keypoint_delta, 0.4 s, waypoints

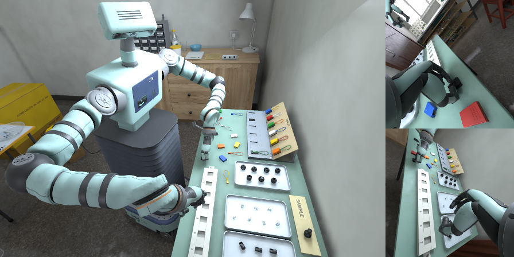R -33 526 299, 1 100 0, 82 -1 57, 15, tips 14 20 91, 14 59 91, 5 36 62. L 17 683 637, -1 100 -2, 16 2 99, 5, tips 15 -25 91, 16 -49 92, 6 -36 57. Base. Camera 688, -4 62 79, 100 6 0

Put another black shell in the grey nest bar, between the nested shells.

R500500500496500498504500503t500499500m500500500 L513440505494499497496499506t501496499i500503499m500500500 B500500500
